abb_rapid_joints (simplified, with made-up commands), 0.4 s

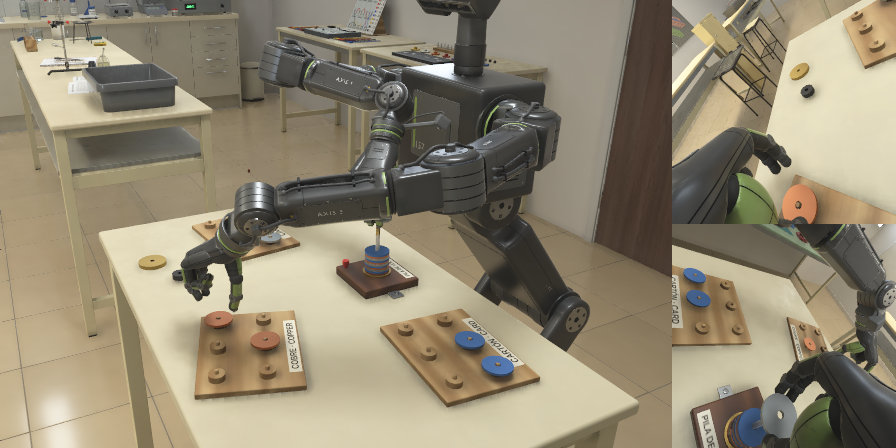R joints 106 5 -92 126 64 -76 88, 300 117 139, 2 2 -100, 77 64 3, 41, tips 15 19 124, 24 74 125, 6 74 125, -10 41 60, -22 41 54. L joints 91 30 -100 58 123 -52 -44, 634 141 59, 0 -4 -100, -50 87 -4, 54, tips 15 -12 124, 24 -81 125, 6 -82 125, -10 -40 66, -21 -39 59. Torso joints 410. Base. Camera 907 1089 605, -43 -81 -39, -89 46 0
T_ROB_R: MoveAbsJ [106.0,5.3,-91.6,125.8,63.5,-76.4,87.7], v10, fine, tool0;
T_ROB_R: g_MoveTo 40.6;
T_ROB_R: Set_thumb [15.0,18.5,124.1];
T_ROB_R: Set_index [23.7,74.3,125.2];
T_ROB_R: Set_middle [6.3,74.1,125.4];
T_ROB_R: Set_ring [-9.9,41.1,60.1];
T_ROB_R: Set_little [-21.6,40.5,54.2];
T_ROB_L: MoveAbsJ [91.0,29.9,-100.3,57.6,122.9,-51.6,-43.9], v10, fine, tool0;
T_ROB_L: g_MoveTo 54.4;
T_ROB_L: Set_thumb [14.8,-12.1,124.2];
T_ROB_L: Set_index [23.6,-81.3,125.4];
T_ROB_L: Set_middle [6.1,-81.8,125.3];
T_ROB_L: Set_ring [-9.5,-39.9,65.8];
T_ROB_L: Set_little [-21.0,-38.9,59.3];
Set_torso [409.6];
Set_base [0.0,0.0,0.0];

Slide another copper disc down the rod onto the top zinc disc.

T_ROB_R: MoveAbsJ [104.3,5.1,-93.5,126.0,60.7,-75.9,88.5], v40, fine, tool0;
T_ROB_R: g_MoveTo 25.9;
T_ROB_R: Set_thumb [15.2,23.3,123.5];
T_ROB_R: Set_index [23.9,71.2,124.5];
T_ROB_R: Set_middle [6.3,71.7,124.9];
T_ROB_R: Set_ring [-10.1,41.1,60.4];
T_ROB_R: Set_little [-21.3,40.5,54.1];
T_ROB_L: Set_thumb [14.7,-12.2,124.2];
T_ROB_L: Set_middle [6.0,-82.2,125.3];
T_ROB_L: Set_little [-20.8,-38.9,59.5];
Set_base [0.1,0.0,0.0];
